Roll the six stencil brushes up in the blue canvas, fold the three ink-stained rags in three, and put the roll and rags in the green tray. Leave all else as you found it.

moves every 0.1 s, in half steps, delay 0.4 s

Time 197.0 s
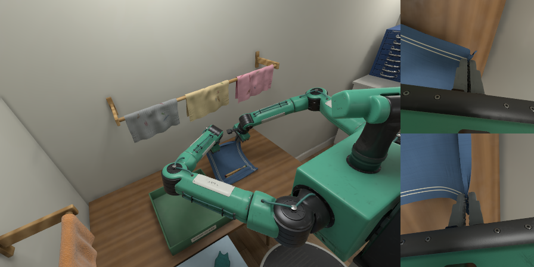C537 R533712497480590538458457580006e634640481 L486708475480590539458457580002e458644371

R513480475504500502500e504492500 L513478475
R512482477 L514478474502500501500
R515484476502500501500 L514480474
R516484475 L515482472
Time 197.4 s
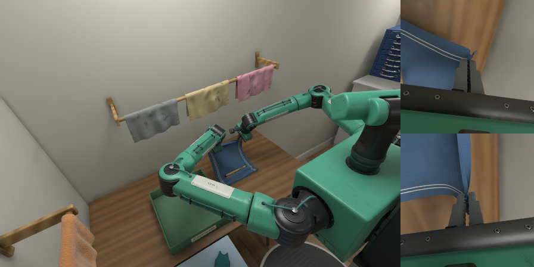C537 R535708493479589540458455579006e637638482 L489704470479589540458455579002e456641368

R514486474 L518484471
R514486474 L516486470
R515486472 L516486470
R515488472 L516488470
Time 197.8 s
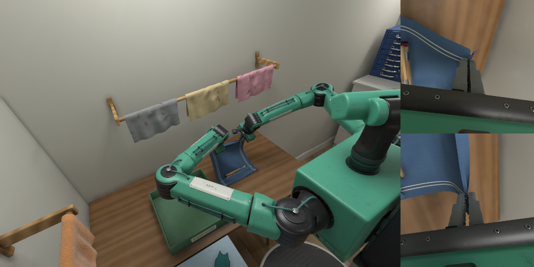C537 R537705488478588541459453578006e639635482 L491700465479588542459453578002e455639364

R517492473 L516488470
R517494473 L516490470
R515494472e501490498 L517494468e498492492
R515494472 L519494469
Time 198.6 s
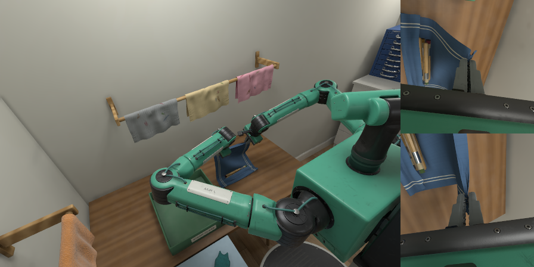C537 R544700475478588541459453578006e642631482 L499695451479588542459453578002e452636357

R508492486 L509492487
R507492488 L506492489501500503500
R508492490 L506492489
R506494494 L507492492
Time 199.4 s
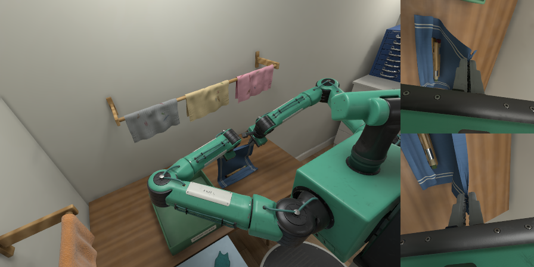C537 R547698469478588541459453578006e644630482 L502693444478588542459453578002e451635354

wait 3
R504496497 L502496496
R505492496
R505486496 L505494496
R506482494 L506490494
R507480492 L507490492
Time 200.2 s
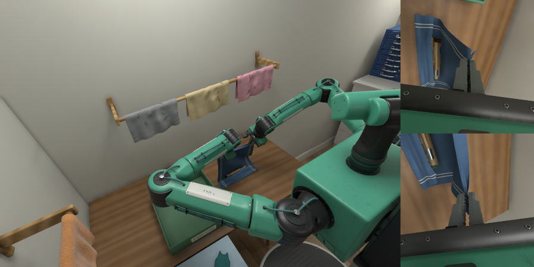C537 R547698469478588541459453578006e644630482 L502693444478588542459453578002e451635354

R506482489501500498500 L506490489
R508486486499500497500 L508494486498500499500
R511492479 L511498481496500498500
R517500473496500498500 L514502474496500498500
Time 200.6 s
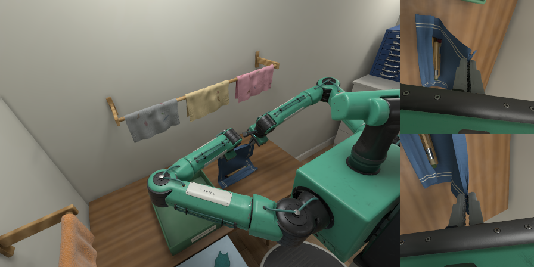C537 R548695468478588541459453578006e644628481 L503691443478588542459453578002e451635354

R519504469495500497500 L518504467495500497500
R518508467495500497500e500500500 L520506463495498497500e498496495
R519510465495500497500e500498500 L522508464495500497500
R521510466493500496500 L521510466493500496500
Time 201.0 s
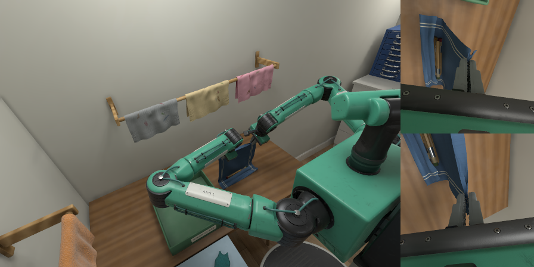C537 R550693464479589541458454578006e644627481 L505691440479589540459454579002e451634352

R520512468491500495500 L519512465493500496500
R518514467491500495500 L518514467493500496500
R518516467491500495500 L519516465491500495500
R517518468493500496500 L519518465491500495500
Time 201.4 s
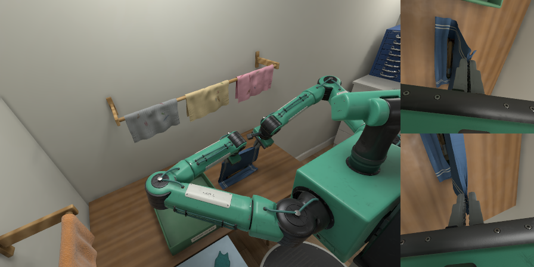C537 R553694458480591537457458580006e644627481 L508692433481591537458458580002e451634351

R517518468491500495500 L518518467490500497500
R517520468491500495500 L517520468490500497500
R517522473491500495500 L518524471489500494500
R516526475489500494500 L516526470489500494500
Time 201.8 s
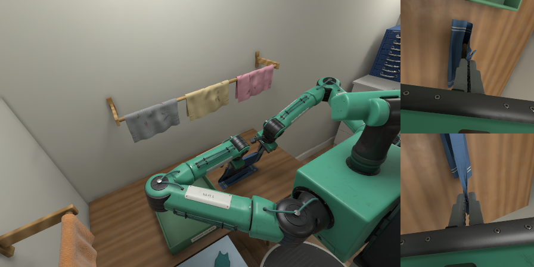C537 R557698450484594531456465583006e644629481 L513696425484594531456465583002e450636349

R514526474488500493500 L515528472489500494500e501508503
R514528474489500494500 L514528474489500494500
R515528476491500495500 L516528475489500494500
R514528478490500497500 L515530476491500495500
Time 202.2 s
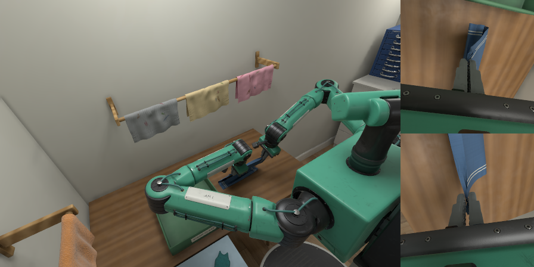C537 R561703444488596524455473585006e643633482 L516702418488596524455473585002e450639350

R513530480490500497500 L512532477491500495500
R512532482493500496500 L511532479493500496500
R510532482495500497500e492518498 L510532482495500497500
R509532484495500497500 L509534484495500497500e503520506
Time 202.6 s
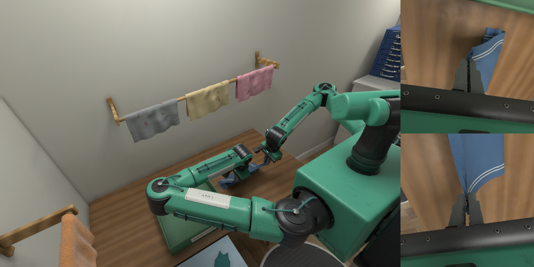C537 R563709439491598517454481587006e642637482 L519707413491598517454481587002e450640350

R508532486 L509534484495500497500e502514508
R507534488498500499500 L509534487
R508538490 L508536489
R506532494 L507534492
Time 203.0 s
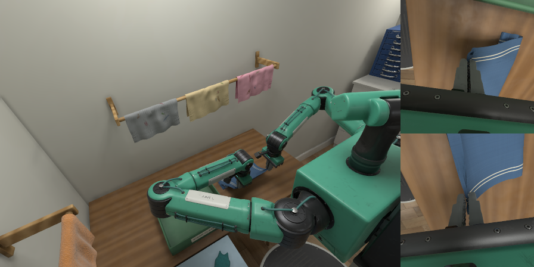C537 R566717435494599511453487588006e641642483 L521716408495599511453487588002e449646350

R506532494 L504534493
R502528496504500502500 L503530495502500501500
R501524498505500503500 L503526499505500503500
R501522503507500504500 L501522503507500504500
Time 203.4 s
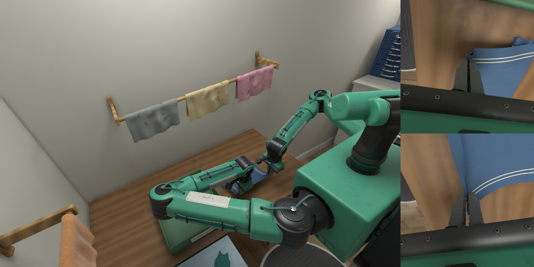C537 R567725432495599510453489588006e640647483 L523724406496599510453489588002e450650351

R499520506507500504500 L499518506507500504500
R496518507507500504500 L498518508507500504500
R496518507509500505500 L496518507509500505500
R499518506509500505500 L497518505509500505500
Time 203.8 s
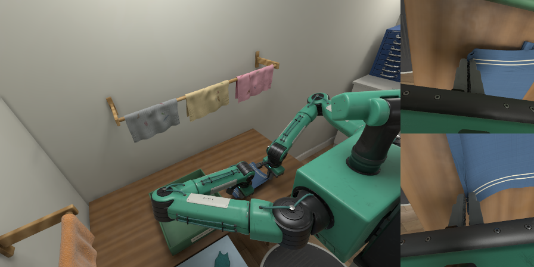C537 R567731432494599512453486587006e639651482 L523731405494599512454487588002e450655351

R500516504507500504500 L500516504507500504500
R500510504505500503500 L500510504505500503500
R501506503504500502500 L499506502504500502500
hold
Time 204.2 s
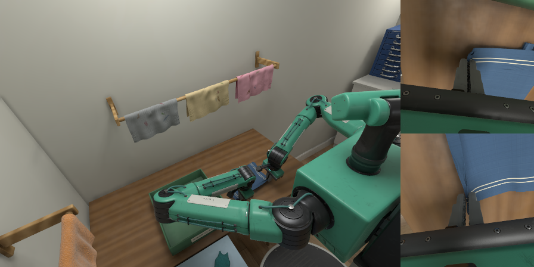C537 R566735433491598517454481587006e638653482 L522735407492598517454481587002e450657351

R501500498 L503500499
hold
hold
hold
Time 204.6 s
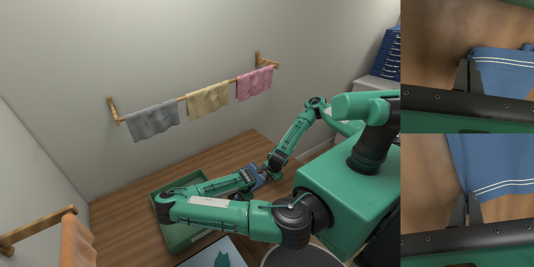C537 R566738435489597521454476586006e637655482 L522738408489597521454476586002e451659351

R503498499500500500506
hold
R503498499500500500510 L500498500500500500510
L500498500499500502506e501492507
R500498500
R500498500499502502500 L503498499502500501505
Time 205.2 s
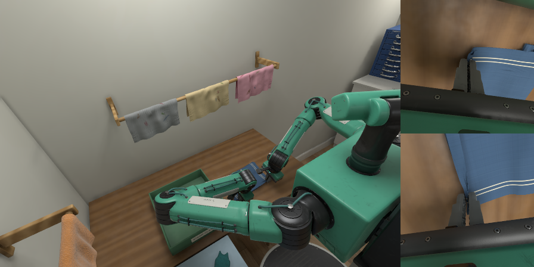C537 R566738435489597521454476586007e637655482 L522738408489597521454476586002e451659352

L501496498502500501509
R504494497 L501494498
R504490497500500500503 L503492499498500499500
R502484496498500499500 L504484497
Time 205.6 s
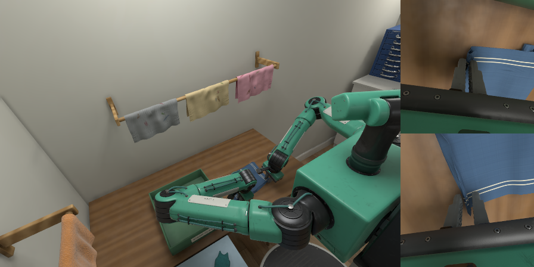C537 R566738435489597521454476586017e637655482 L522738408489597521455476586006e451658353

R503478495496500498500 L503478495496500500503
R504472493495500497500 L504474493494500499500
R504470493495500497500 L505470491495500497500
R499472497493500496500 L501466489493500496500
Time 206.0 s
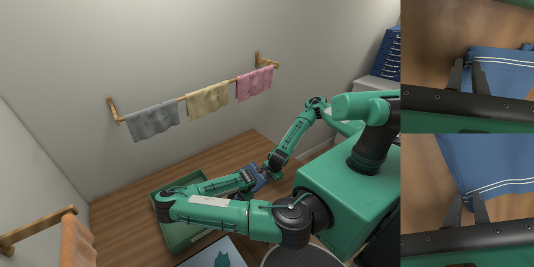C537 R566737435489597521455476586020e638654482 L522737408489597521455476586015e451658352

R494476503491500495497 L498464487489500494500
R482482513489500494500 L488460484486500492500
R471486520489500496500 L479456480484500491500
R466488525487500495500 L470454475483500493500
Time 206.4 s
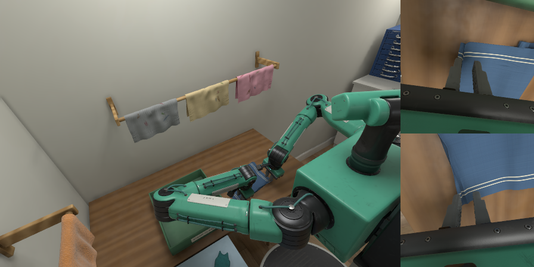C537 R566731433491598517455481587020e639651482 L522731407491598517454481587018e450654351

R464490524488500493500 L464458469485500494500
R461492522489500494500e475494496 L455464466491500495500
R460494519491500495497 L447472464496500498500e491480420
R457496515 L441476461
